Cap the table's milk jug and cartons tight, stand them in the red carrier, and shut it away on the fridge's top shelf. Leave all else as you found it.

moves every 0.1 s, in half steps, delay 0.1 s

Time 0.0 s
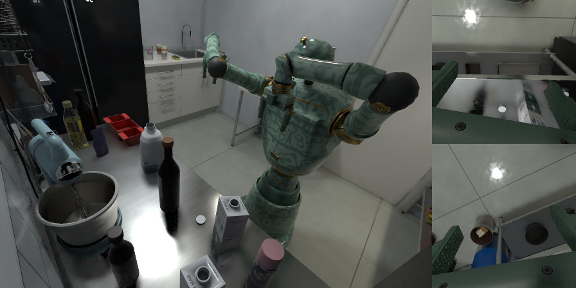C534 R502591561500600500553500415110e510553491 L564584420500600501553501415110e611528364

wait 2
Re500500500 L500502500e499496499
R500502500e501500499 Le497492497
Re501498499 Le497486497
Re504498498 Le497484497
Re504496498 Le497482497
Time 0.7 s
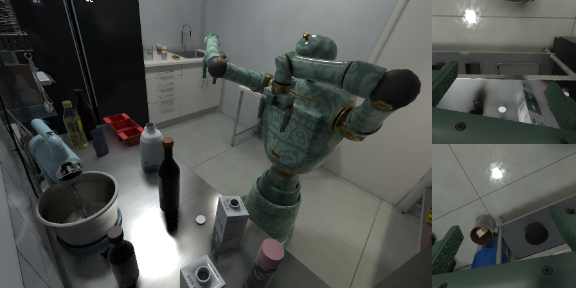C534 R502591561500600500553500415110e511553491 L564585420500600501553501415110e610525364

Re506496500 Le496482499
R500498500e506496500 L501498501e496482499
Re506496500 Le499484499
Re506498500 Le499488499
L500498500
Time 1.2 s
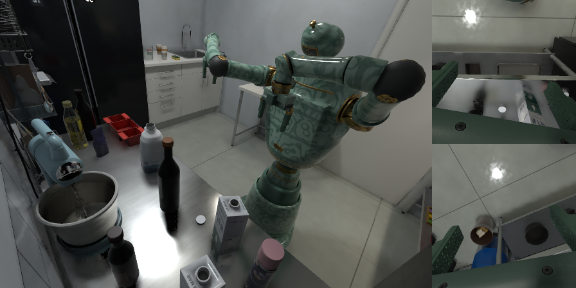C534 R502591561500600500553500415110e512552491 L564585420500600501553501415110e609521364

hold
R501498501
hold
hold
hold
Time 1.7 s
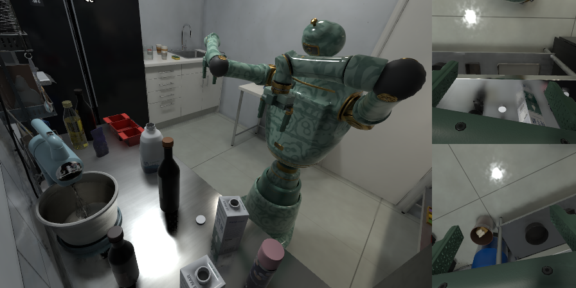C534 R502591561500600500553500415110e512552491 L564584420500600501553501415110e609520364

hold
R500498500
R499494501501500501500
R496488504506500503500
R492482509509498502500
R488476511511498502500e499512501
R484470512514498505500e499520499
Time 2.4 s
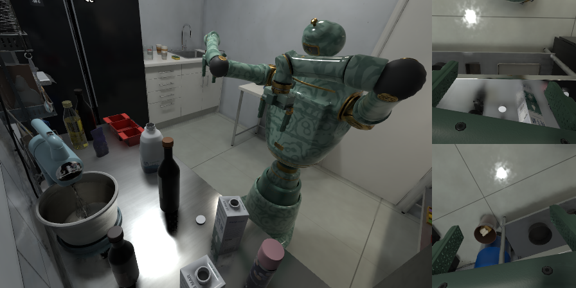C534 R500587562498600506553506416110e512553491 L564584420500600501553501415110e609520364

R482464511517498505500e499520499
R478458510519496506500e499520499
R474452508523496507500e500522497
R471446506526494507500e500524497
R467440500529492507500e500528497
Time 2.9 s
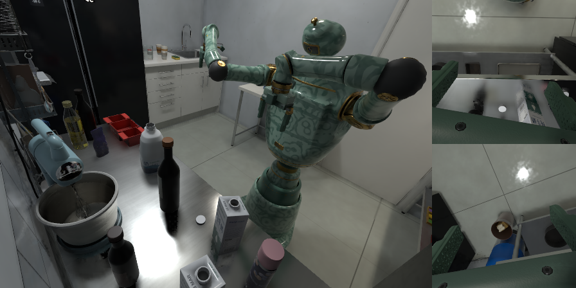C534 R494577564493597522555522419110e512557490 L564584420500600501553501415110e609520364

R464438492530490508500e500532497
R458434481533488508500e503534494
R456432471536486505500e503538497
R453432457538484505500e504542496
R450438444538482505500e506544497
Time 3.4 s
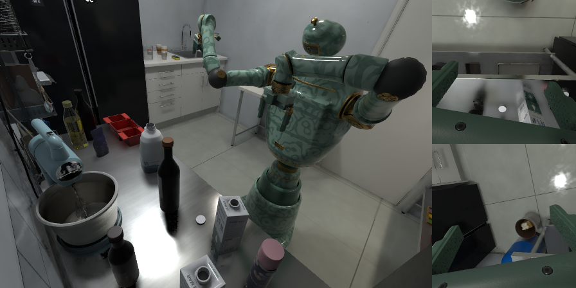C534 R483559559483585551562549438110e513567489 L564584420500600501553501415110e609520364

R447442428540478504500e507546495
R447450412543476501500e508550497
R447464395545472498500e511554497
R447480382545472498500e515556498
R449498368547468496500e518558498
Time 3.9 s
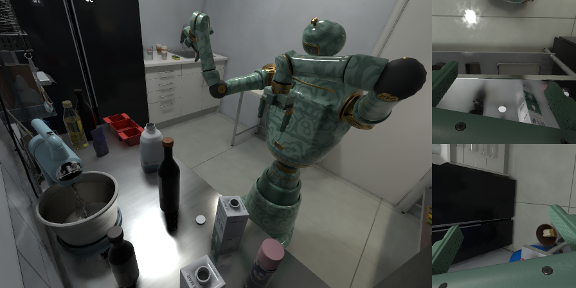C534 R469548534470560574571566476110e515580488 L564584420500600501553501415110e609520364

R456520355548466492500e520562499
R466536353550466489500e520560505
R480520376559470486500e511544515
R496474418573480482500e493518531
R509438449585492480500e478498548
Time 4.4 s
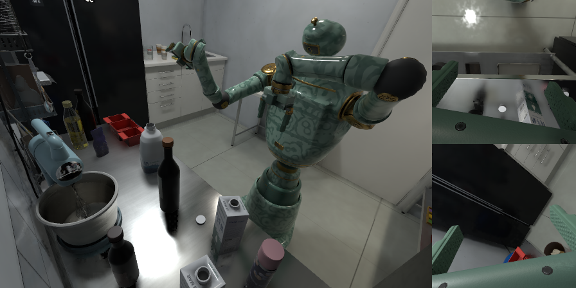C534 R461552503454528584578558523110e519592489 L564584420500600501553501415110e609520364

R512432457592500478500e473490557
R512446454595508475500e476490559
R513462450596518474500e478490563
R512482451596528474500e479488565
R513494455599538477500e481488572
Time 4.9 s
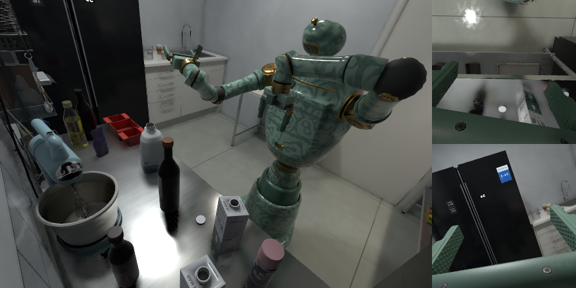C534 R464540490458465584588506547110e514591502 L564584420500600501553501415110e609520364

R538478464611562490500e483482590
R580462462627592515500e483472614
R611484446632614539500e491462632
R626534436625618565500e503458637
R634562441602582590500
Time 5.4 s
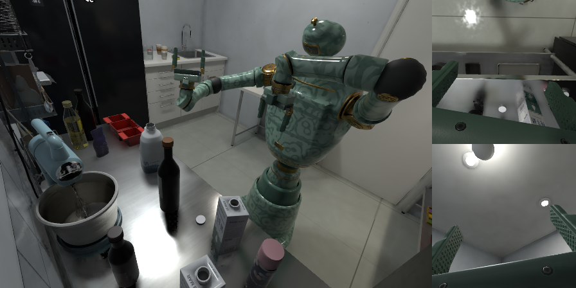C534 R484538476516402509591511460110e510583534 L564584420500600501553501415110e609520364

R641566452587534600500 L503500500
R630572461581508598500e517458577
R600592469581508592500e519464568
R563612481579518585500e523466567
R528618496572522581500e524462560
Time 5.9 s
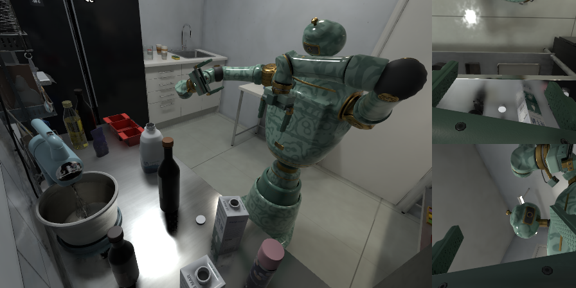C534 R511557467571453448545587483110e514575551 L564585420500600501553501415110e609520364

R510610507562514575500e518464540
R504598514554500568500
R498582520550490558500
R487572526547490553500
R476566532545492552500e494466492
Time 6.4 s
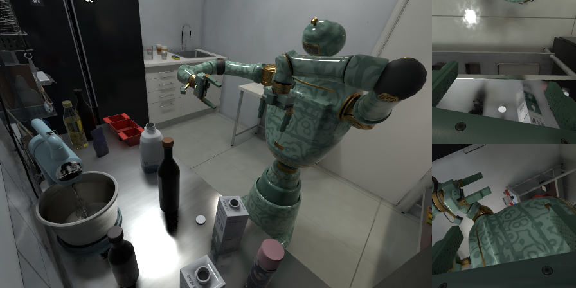C534 R512585470574534442484593534110e517566559 L564584420500600501553501415110e609520364

R466558537544494550500e495464493
R457548539543498547500
R448540542540502545500
R444528544539504543500
R441520544536504541500
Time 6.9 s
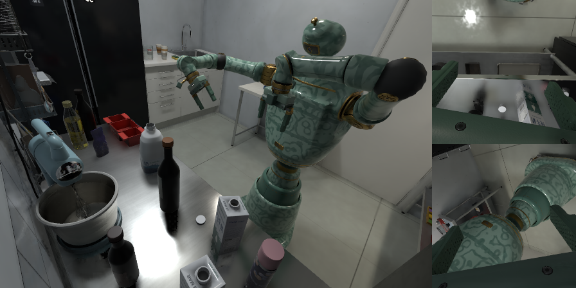C534 R502597480554575462453564561110e516560558 L564585420500600501553501415110e609520364

R443510543533506538500
R443504540530508535500
R447498538527508533500
R451492536524508530500
R455490535521508527500
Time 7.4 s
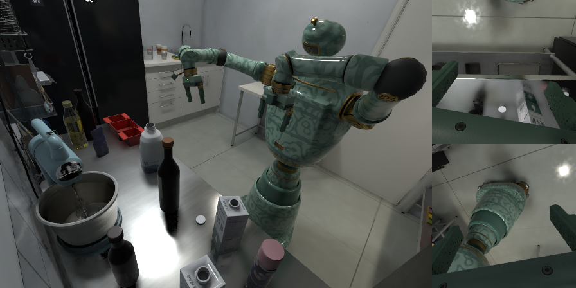C534 R486598491522596486443525578110e516553558 L564584420500600501553501415110e609520364

R459488530518508525500
R466488526515508522500
R470486521512508519500
R475488518509506514500
R482490514506504511500
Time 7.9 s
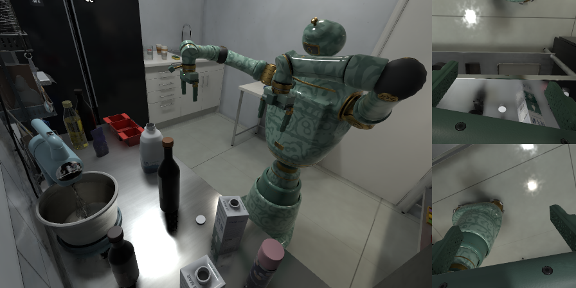C534 R477595498504600497446504584110e517550558 L564584420500600501553501415110e609520364

R489494509506502508500
R495496506
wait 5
R503498500
hold
hold
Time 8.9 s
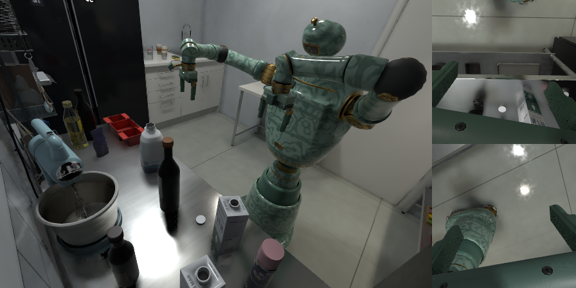C534 R476595499500600500447500585110e517549558 L564584420500600501553501415110e609520364

R500500500
R493512499499502501500
R481526497
R466548493
R457564488
R463558491500502500500
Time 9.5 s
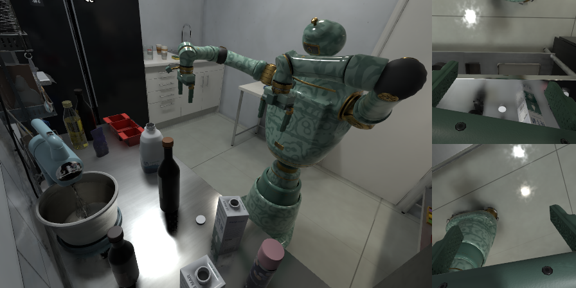C534 R472600498500600500448500585110e516551556 L564584420500600501553501415110e609520364

R474540493
R489518498
hold
R500498500
hold
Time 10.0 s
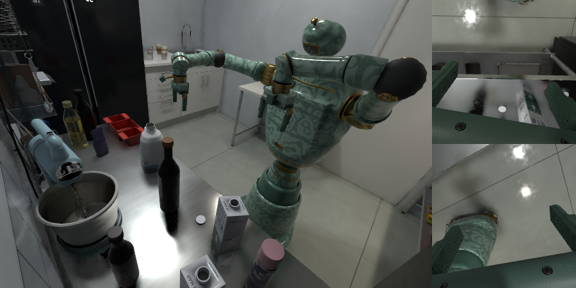C534 R466609497500600500448500586110e513555552 L564584420500600501553501415110e609520364

hold
B502495502
B506488505
B510478509
B514470513
B518462517
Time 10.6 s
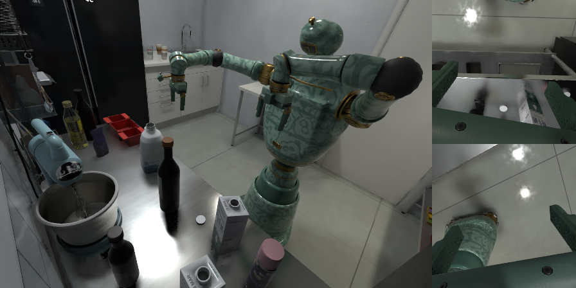C534 R460609497500600500447500585110e504555554 L560584422500600501554501416110e604520368

B521455519
B523450521
B526446523
B527444525
B527443525
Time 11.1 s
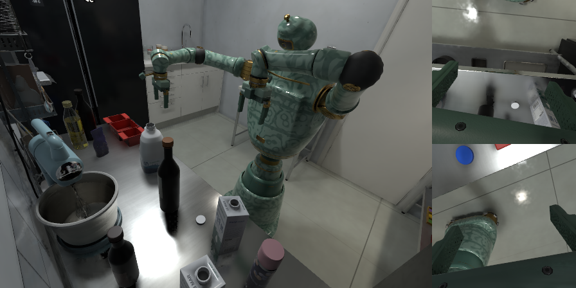C534 R436609499500600500441500581110e474555559 L540584432500600501561501420110e589520381

B527443525
B526446523
B524449521
B522454519
B519461517
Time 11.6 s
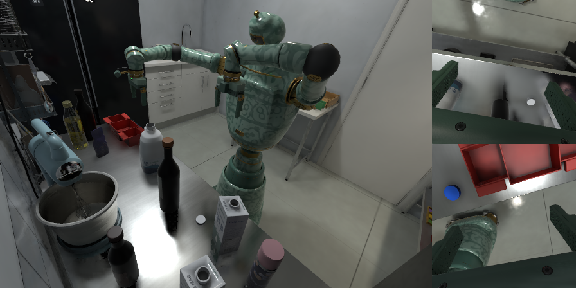C534 R410609499500600500435500576110e448555562 L520584440500600501566501425110e574520392

B515468514
B511476510
B507485506
hold
hold
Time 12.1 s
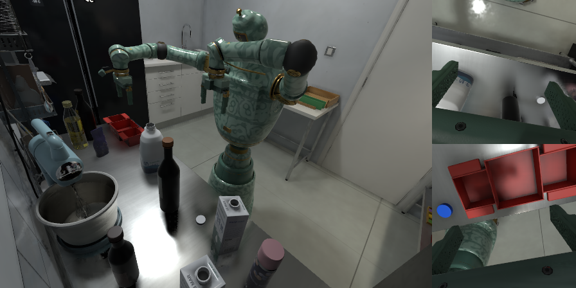C534 R394610498500600500431501573110e429555562 L507584444500600501570500428110e563520399

hold
hold
hold
hold
hold
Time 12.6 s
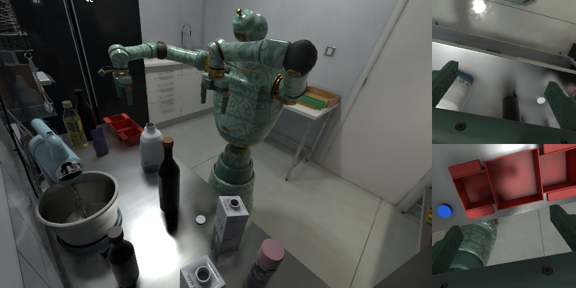C534 R395609498500600500431500573110e429555562 L507584444500600501570501428110e563520399

R500500500
R493512496
R481528491
R467550483
R458564478
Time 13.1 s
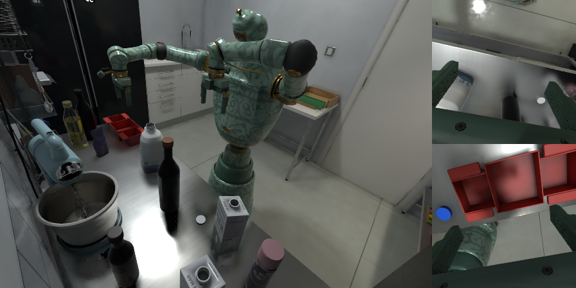C534 R392613497500600500431500573110e429557558 L507584444500600501570501428110e563520399

R464560481
R474540487
R486518495
hold
hold
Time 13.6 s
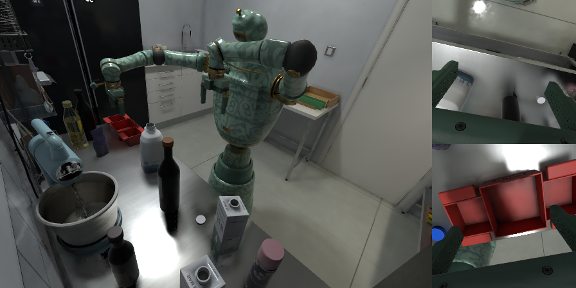C534 R385624493500600500431500573110e428561552 L507584444500600501570501428110e563520399

hold
R507508498501500501460
R515520498501498501460
R527542494500498500460
R536558493500500500466
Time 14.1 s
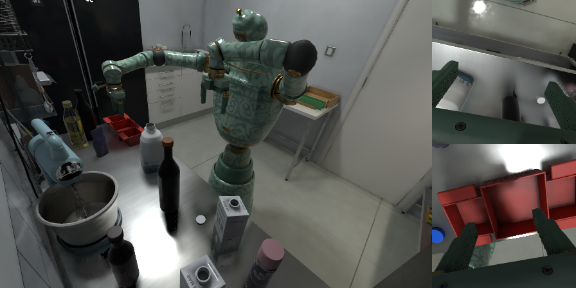C534 R387627493499600500431499572070e428562552 L507584444500600501570501428110e563520399

R543572491500500500500
R542576492
R535574494
R522566496
R513556498
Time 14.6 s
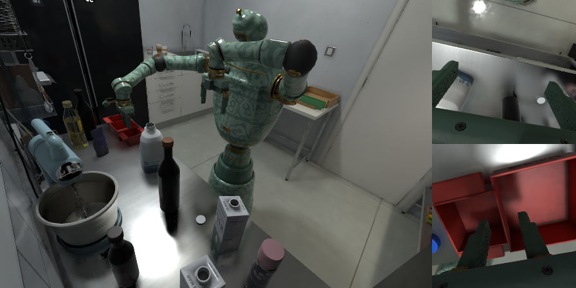C534 R397648491500600501431499572036e428572553 L507584444500600501570501428110e563520399

R506544500
R501530501
R500518500
R500508500
hold
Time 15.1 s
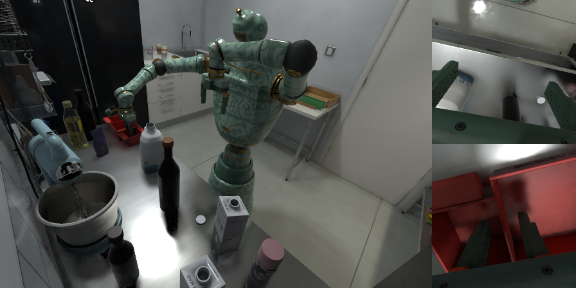C534 R397655491500600501431499572036e429575551 L507584444500600501570501428110e563520399

hold
R501498501499498499464
hold
hold
hold
R500490500
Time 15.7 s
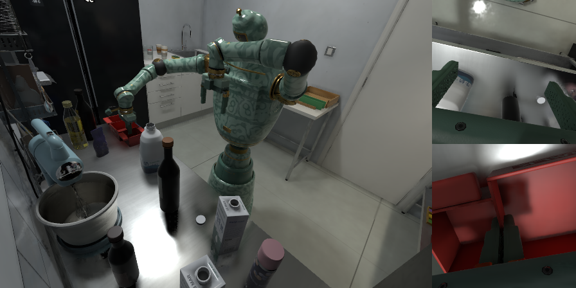C534 R397655491500600500430500572003e429576551 L507584444500600501570501428110e563520399

R500482500500502500500
R499470499500512500500
R497466497500526500500
R496472496500542500500
R493486496500550500500
